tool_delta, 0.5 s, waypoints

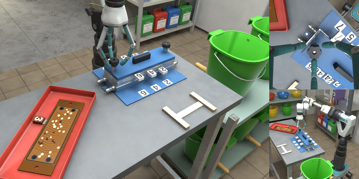R -42 476 733, 0 100 0, 66 0 75, 44, tips 0 -29 199, 25 14 199, -25 14 199. Base. Camera 587, 4 63 77, 100 -7 0

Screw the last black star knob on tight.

R499501501500499349501t500500500i499500500m501500500
